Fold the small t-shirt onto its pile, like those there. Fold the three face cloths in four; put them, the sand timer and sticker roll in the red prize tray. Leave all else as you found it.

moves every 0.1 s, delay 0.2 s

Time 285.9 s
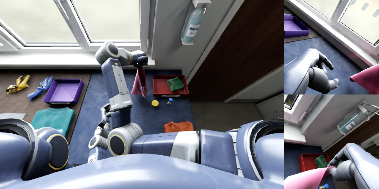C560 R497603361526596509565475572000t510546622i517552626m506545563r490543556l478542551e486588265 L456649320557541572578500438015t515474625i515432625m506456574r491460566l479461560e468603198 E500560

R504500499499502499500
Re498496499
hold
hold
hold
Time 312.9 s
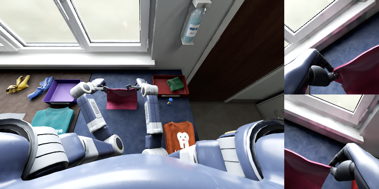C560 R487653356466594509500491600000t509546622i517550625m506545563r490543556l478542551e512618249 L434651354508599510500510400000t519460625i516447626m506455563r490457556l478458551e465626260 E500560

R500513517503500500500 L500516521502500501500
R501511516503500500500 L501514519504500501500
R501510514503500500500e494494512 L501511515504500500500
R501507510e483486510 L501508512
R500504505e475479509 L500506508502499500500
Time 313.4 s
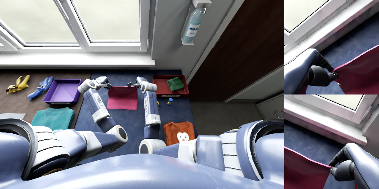C560 R488660366466593511500488599000t509546622i517550625m506545563r490543556l478542551e510616257 L434660365508599512499512401000t519460625i516447626m506455563r490457556l478458551e468624269 E500560

R499503501501500500500e479482506 L500503504
hold
hold
hold
hold
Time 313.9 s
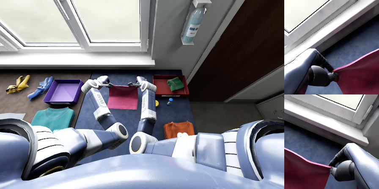C560 R487663370466593513500486599000t509546622i517550625m506545563r490543556l478542551e502609260 L434663370508599515500515401000t519460625i516447626m506455563r490457556l478458551e469623272 E500560

hold
hold
hold
hold
R501502498502500501500 L501503498502500500500
R501507496503500501500 L501507497503500501500
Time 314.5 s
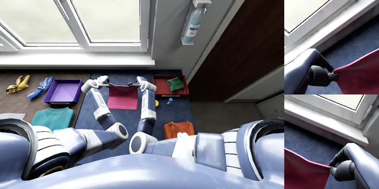C560 R487663370466593513500486599000t509546622i517550625m506545563r490543556l478542551e502609260 L434663370508599515500515401000t519460625i516447626m506455563r490457556l478458551e469623272 E500560

R500512493504500500500 L500511495504500501500
R500514491505500500500 L500515492505500501500
R500517487507500500500 L500518489507499502500e488508473
R501519484509500500500 L500519486508499502500
R501518482510501500500 L500517484509499502500
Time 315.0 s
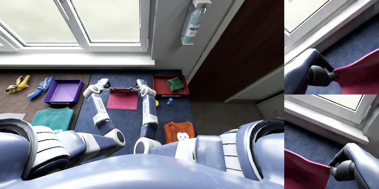C560 R487669367466592520500479598000t509546622i517550625m506545563r490543556l478542551e506613256 L434669368506597521500522402000t519460625i516447626m506455563r490457556l478458551e466625265 E500560

R500515481510501501500 L499514483509498502500
R499512480509501501500 L498511484509498501500e428500456
R500511480509501500500 L498509483510498500500
R500511479508501500500 L499511478509498500500
R501510477507501500500 L502511476508499500500
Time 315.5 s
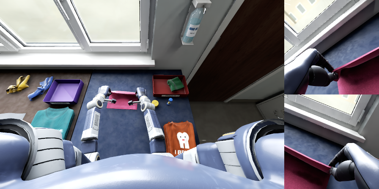C560 R487677358466587536502462592000t509546622i517550625m506545563r490543556l478542551e520621244 L433677361502593537501537407000t519460625i516446626m506455563r490457556l478458551e441628243 E500560

R501508474507500500500 L502509475507500500500
R500508473506500500500 L501508474506500501500i510545470
R500507473505501500500 L500507473505500501500
R500506473504501500500 L500506474505500500500
R500505476504500500500 L501504477504500499500
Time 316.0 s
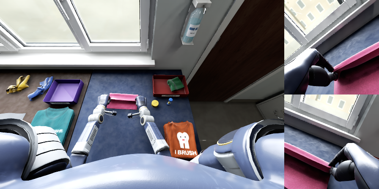C560 R487682346466581548503450587000t509546622i517550625m506545563r490543556l478542551e529623233 L433682348501587550503550413000t518459625i516446626m506455563r490457556l478458551e429623229 E500560

R500504480503500500500 L501503480503500500500
R501502485 L501502485502500500500
R501501489501500500500 L500502490501500500500
L501501495
R500500498
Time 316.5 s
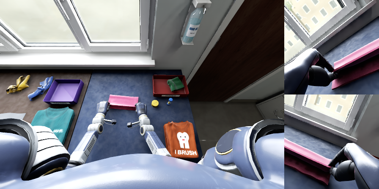C560 R487684335467579552503446584000t509546622i517549625m506545563r490543556l478542551e533622226 L433684338501584555503555416000t518459625i516446626m506455563r490457556l478458551e426619221 E500560

hold
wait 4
R500500500
hold
hold
hold
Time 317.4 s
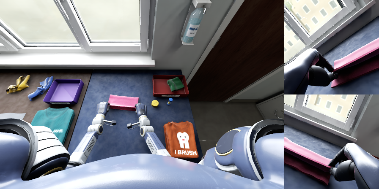C560 R487684334467578553503445584000t509546622i517549625m506545563r490543556l478542551e533622225 L433684337501584555503555416000t518459625i516446626m506455563r490457556l478458551e425619220 E500560

R500499497501500499500 L500499499
R500499494 L500499500500499500500
R500499493
R501500494t512536478i509461472 Lt503457474i509543473
R501500496t509524487i505472483m500500503r500499502l500499501 L501499499t501469483i507533482m500500502r500501502l500501501
Rt507498499i501498497m500499506r500499504l501499503 Lt498495496i501506496m500500504r500501504l501501503
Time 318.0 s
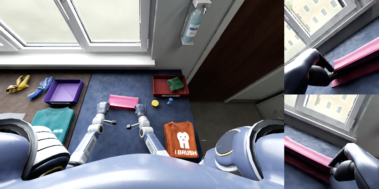C560 R486684333468578553503445583000t509546622i517549625m506545563r490543556l478542551e533621224 L433684337501584555504555416000t518459625i516446626m506455563r490457556l478458551e426619220 E500560

R501499500500501500500t506480502i498518500m500499510r500498508l501498507 Lt497515499i499487499m500503509r500504507l501503506
Rt506478502i497522500m500499508r500499505l501499505 Lt497517499i499483499m500502507r500502508l501502507
Rt509478502i496523501m500500506l500499503 Lt496519500i499483499m500500503
Rt502491501i498510501r500500502l500500502 Lt498509500i499492500m500500502
Rt500499500i500501500 Lt500502500i500499500m500500502l500500501
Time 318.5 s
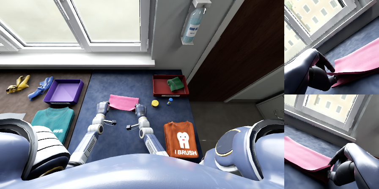C560 R487684332469578553504445583006t513531624i516562624m506543572r490541562l479540556e532621223 L433684337501584555504555416006t516468624i516437625m506458571r490460563l479461556e426619220 E500560

Ri501497500r500500502 Lt500498501m500500502r500500501
Rr500500502l500500502 Lm500499502
Rt500501500
hold
hold
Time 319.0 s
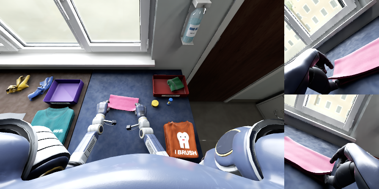C560 R487684332468578553503445583018t515523624i515570625m506544574r490541565l478540558e532621223 L433684337501584555504555416018t515476624i515430625m506457573r490460566l478461559e426619220 E500560

hold
R501498495 L500498495
R503497490 L499496490
R505494486499499501500 L496493485
R507490484498498500500 L494490482
R510484484496497498500 L491485480498501499500
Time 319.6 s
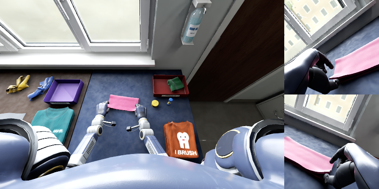C560 R487683329468579553503445583018t515524624i516570625m506544574r490541566l478539560e533620221 L432683335501584555504555416017t515476625i515430625m506457574r490460566l478461559e426618218 E500560

R513479486493496496500 L488481479495502498500
R514475489492496496500 L485479481494502497500
R514473492492496496500 L484478484495501497500
R512476495494497496500 L485480488496501497500
R511480498495498497500 L488482492496501498500
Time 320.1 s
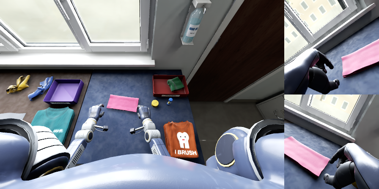C560 R493673322469585542495454589018t515524624i516570625m506544574r490541566l478539560e535614210 L426674324505587549504549413017t515476625i515430625m506457574r490460566l478461559e417608209 E500560

R508485499496498499500 L491486495497501499500
R506489500498499499500 L494490497
R503494500 L497495498
R501498500500500500500 L499499499500500500500
hold
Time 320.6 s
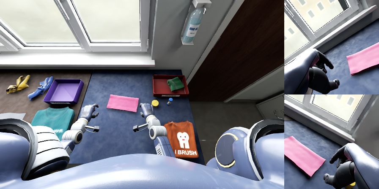C560 R498664321471589535491461592018t515524624i516570625m506544574r490541566l478539560e534611206 L420666320508589544504544410017t515476625i515430625m506457574r490460566l478461559e408599205 E500560

R501500500 L501500500
hold
hold
L497494500499500500500
L493489501
L488483502498501500500
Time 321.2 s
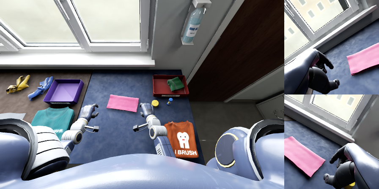C560 R498664321471589535490461592018t515524624i516570625m506544574r490541566l478539560e534611206 L420667320508589544504544410017t515476625i515430625m506457574r490460566l478461559e408599206 E500560

L484478503498501500500
L479472504498500500500
L478470503497500500500
L484476502498501500500
L491485502499501500500
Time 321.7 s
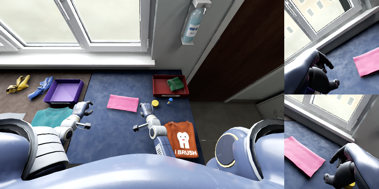C560 R498664321471589535490461592018t515524624i516570625m506544574r490541566l478539560e534611206 L412657322508591541503541409017t515476625i515430625m506457574r490460566l478461559e398590207 E500560

L493491502499500500500e496493501
L494492501e503501497
L494491500e505502495
L496490500499500500500e505503496
L495491501e503502497
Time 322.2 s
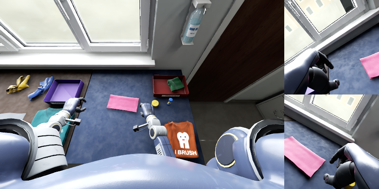C560 R498664321471589535490461592018t515524624i516570625m506544574r490541566l478539560e534611206 L405649323509592538503538407017t515476625i515430625m506457574r490460566l478461559e392581208 E500560

L494491501e501499499
L488482502498501500500e501499498
L480471504497501500500e502501498
L476466504497501500500e502504500
L475466504497501500500e502508503
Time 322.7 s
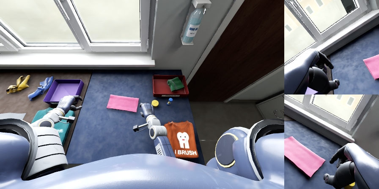C560 R498664321471589535490461592018t515524624i516570625m506544574r490541566l478539560e534611206 L401642323509593536502536407017t515476625i515430625m506457574r490460566l478461559e393582207 E500560

L477470504497501500500e502513507
L481474503497501500500e501515509
L486480502e501513509
L491486502499500500500e501511508
L495492501e501507505
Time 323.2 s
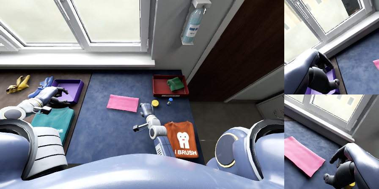C560 R498664321471589535490461592018t515524624i516570625m506544574r490541566l478539560e534611206 L388625325510595530500530405017t515476625i515430625m506457574r490460566l478461559e394586209 E500560

L499497500e500503502
hold
hold
hold
R500500500500499500500
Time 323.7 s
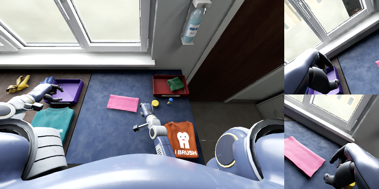C560 R498664321471589535490461592018t515524624i516570625m506544574r490541566l478539560e534611206 L385621326510595529500529404017t515476625i515430625m506457574r490460566l478461559e395589211 E500560

R499501501500498499500
R498502502500496498500
R495503504501493497500
R492504506501490496500e512512514
R491504508501488495500e514515518
R489504510501486494500e519517523
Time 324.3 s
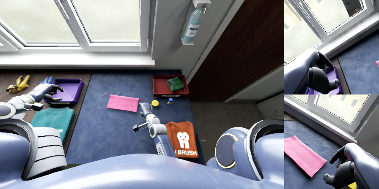C560 R496665322472590533483461591018t515524624i516570625m506544574r490541566l478539560e537614209 L385622326510595529500529404017t515476625i515430625m506457574r490460566l478461559e395589211 E500560

R486503510502484492500e522519528
R485502512502483491500e522518533
R483501513502482490500e521517538
R482499514503481489500e520515543
R480497514504480489500e518513546
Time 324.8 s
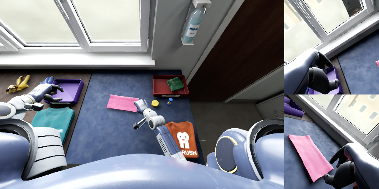C560 R489667327476593528454463581018t515524624i516570625m506544574r490541566l478539560e547623222 L385622326510595529500529404017t515476625i515430625m506457574r490460566l478461559e395589211 E500560

R479494514504481489500
R479491515505481488500
R479488514505482488500
R479485513506483488500e501498549
R478483512506484488500e496495546
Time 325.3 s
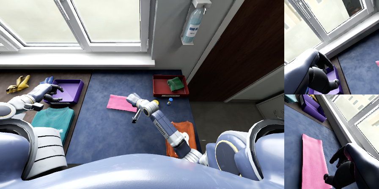C560 R478665335487595528421472555018t515524624i516570625m506544574r490541566l478539560e555629248 L385622326510595529500529404017t515476625i515430625m506457574r490460566l478461559e395589211 E500560

R479481511506486489500e493493543
R481480510505488491500e492491539
R482480508505489492500e491490534
R484481505505490493500
R487484504504492494500
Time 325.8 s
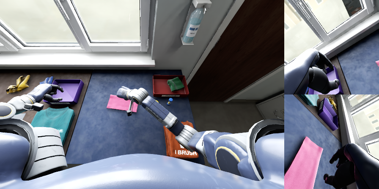C560 R467656342498593536405487528018t515524624i516570625m506544574r490541566l478539560e553626273 L385622326510595529500529404017t515476625i515430625m506457574r490460566l478461559e395589211 E500560

R490487503503495495500
R493490501503496497500
R497494500
hold
R501499499500500500500
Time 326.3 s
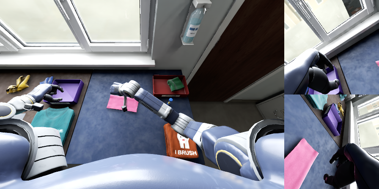C560 R460649345503590543401497514018t515524624i516570625m506544574r490541566l478539560e549621284 L385622326510595529500529404017t515476625i515430625m506457574r490460566l478461559e395589210 E500560

hold
hold
R501501499 L501501499
R501507499e499508500 L501506499e499508501
R501515499e499516501 L501514499e499516501
R501521499e499521500 L501521499e500522501
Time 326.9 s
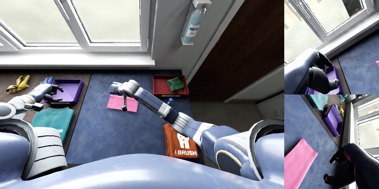C560 R459648345503590543401497514018t515524624i516570625m506544574r490541566l478539560e549621285 L385622326510595529500529404017t515476625i515430625m506457574r490460566l478461559e395590211 E500560

R501525500e499521499 L501525499e502524501
R501523499e499521499 L501523499e501522500
R501520499e499520500 L501520499e500520500
R501518499e500519501 L501518498e499519500
R501519499e500519501 L501518499e499520501
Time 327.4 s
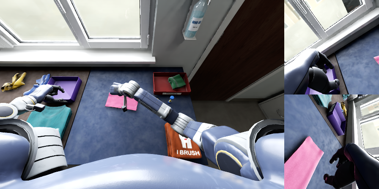C560 R459650345503590543401497514018t515524624i516570625m506544574r490541566l478539560e549622284 L385623326510595529500529404017t515476625i515430625m506457574r490460566l478461559e395590211 E500560

R501519499e499519501 L501518499e499520501
R501519499e499519501 L501518499e499520501
R501515499e499519502 L501515499e498518500
R501507499e499514503 L501508499e497512500
hold
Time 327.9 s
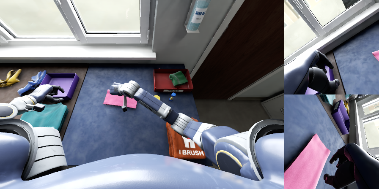C560 R459650345503590543401497514018t515524624i516570625m506544574r490541566l478539560e549621284 L385623326510595529500529404017t515476625i515430625m506457574r490460566l478461559e395590211 E500560

R501499499
hold
L501500499
Rt500498500i500502500
R501501499t500489500i500510500
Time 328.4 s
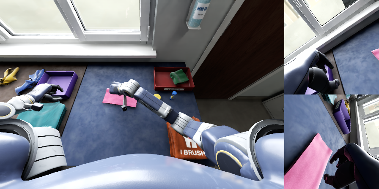C560 R459648345503590543401497514018t515524624i516570625m506544574r490541566l478539560e548621285 L385621326510595529500529404017t515476625i515430625m506457574r490460566l478461559e395589211 E500560

R501503499t500483500i500517500
R501505499
R501507499
R501509499
R501511499
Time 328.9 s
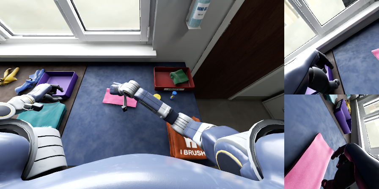C560 R459649345503590543401497514041t515509624i516586625m506544574r490541566l478539560e549621284 L385622326510595529500529404017t515476625i515430625m506457574r490460566l478461559e395589211 E500560

R501512499
R500512499
R501511499
R501509499
R501507499
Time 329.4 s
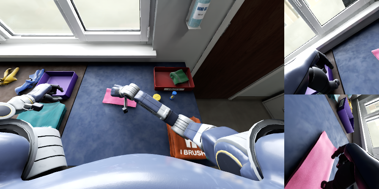C560 R459656345503590543401497514043t515507624i516587625m506544574r490541566l478539560e549622282 L385622326510595529500529404017t515476625i515430625m506457574r490460566l478461559e395589211 E500560

R501505499
R501503499
hold
hold
hold
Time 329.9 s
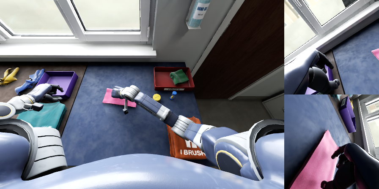C560 R459659345503590543401497514043t515507624i516587625m506544574r490541566l478539560e549623281 L385622326510595529500529404017t515476625i515430625m506457574r490460566l478461559e395589211 E500560

R500500500
R500502500
R501505499
R501506499500500499500
R501505499
R501503499
hold
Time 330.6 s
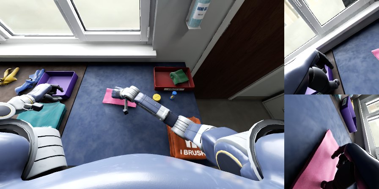C560 R459661345504590543401497514043t515507624i516587625m506544574r490541566l478539560e549623281 L385622326510595529500529404017t515476625i515430625m506457574r490460566l478461559e395589211 E500560

hold
Ri499500500
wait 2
R501501500501500501500
R501502500
R501502500500500501500
hold
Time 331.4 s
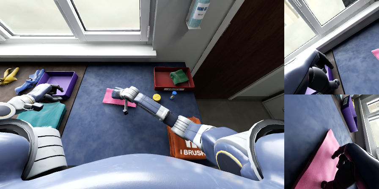C560 R459662345504590544401497514043t515507624i515587625m506544574r490541566l478539560e549623281 L385622326510595529500529404017t515476625i515430625m506457574r490460566l478461559e395589211 E500560

Ri501500501
hold
Rt501504500i501494500
R501502499t501505501i500496500
Rt501505500
Ri500495500
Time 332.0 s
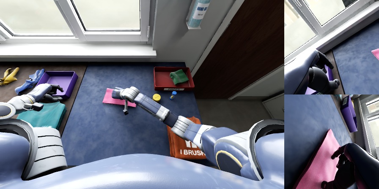C560 R459662346503590544401497514042t514507624i515585626m506544574r490541566l478539560e549623281 L385622326510595529500529404017t515476625i515430625m506457574r490460566l478461559e395589211 E500560

R502502499
Rt502504500
R501502499t502504500i500495500
Rt502505500i500495500
Ri500495500
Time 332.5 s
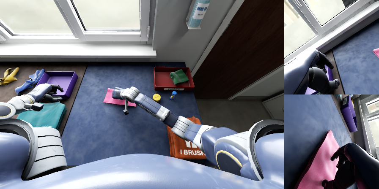C560 R459663346503590544401497514036t513510624i515580625m506544574r490541566l478539560e549623281 L385622326510595529500529404017t515476625i515430625m506457574r490460566l478461559e395589211 E500560

Rt502505501i500495500
Rt502505501i500495500
Ri500494500
Rt502505500i500494500
Rt502505500i500494500
